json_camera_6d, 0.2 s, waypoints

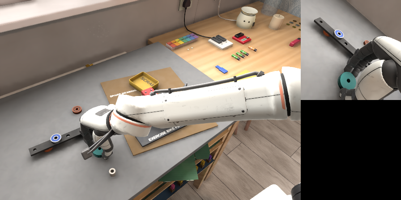R -160 149 715, -8 71 70, -67 -56 49, 39, tips 21 34 177, 34 94 178, 9 94 178, -14 57 91, -30 56 81. Base. Camera 641, 7 -71 -70
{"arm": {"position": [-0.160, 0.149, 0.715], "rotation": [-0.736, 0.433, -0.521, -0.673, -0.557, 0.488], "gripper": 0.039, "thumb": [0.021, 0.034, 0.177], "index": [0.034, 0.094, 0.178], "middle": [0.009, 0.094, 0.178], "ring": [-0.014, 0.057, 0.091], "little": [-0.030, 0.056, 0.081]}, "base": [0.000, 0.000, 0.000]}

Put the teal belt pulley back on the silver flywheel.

{"arm": {"position": [-0.160, 0.149, 0.716], "rotation": [-0.736, 0.434, -0.520, -0.673, -0.558, 0.486], "gripper": 0.024, "thumb": [0.023, 0.052, 0.173], "index": [0.033, 0.086, 0.176], "middle": [0.009, 0.085, 0.175], "ring": [-0.014, 0.057, 0.087], "little": [-0.029, 0.057, 0.078]}, "base": [0.000, 0.000, 0.000]}
